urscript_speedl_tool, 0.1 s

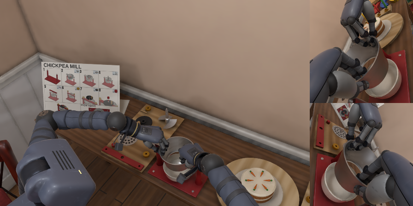R 33 951 702, -7 96 26, -47 -26 84, 0, tips 15 39 124, 23 51 126, 5 51 125, -10 43 56, -22 42 51. L -61 951 767, 28 96 2, -95 27 14, 0, tips 15 -41 125, 24 -54 125, 6 -54 126, -10 -43 56, -22 -42 51. Camera 1096, -6 67 74, 100 9 0

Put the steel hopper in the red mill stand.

speedl(in_tool([-0.001, -0.008, 0.018, 0.00, 0.00, 0.00]), a=5) # right
rq_move(255) # right
set_thumb([0.000, 0.000, 0.000]) # right
set_index([0.000, 0.000, 0.000]) # right
set_middle([0.000, 0.000, 0.000]) # right
set_ring([0.000, 0.000, 0.000]) # right
set_little([0.000, 0.000, 0.000]) # right
speedl(in_tool([0.007, 0.002, 0.019, 0.04, 0.03, -0.01]), a=5) # left
rq_move(255) # left
set_thumb([0.000, 0.000, 0.000]) # left
set_index([0.000, 0.000, 0.000]) # left
set_middle([0.000, 0.000, 0.000]) # left
set_ring([0.000, 0.000, 0.000]) # left
set_little([0.000, 0.000, 0.000]) # left
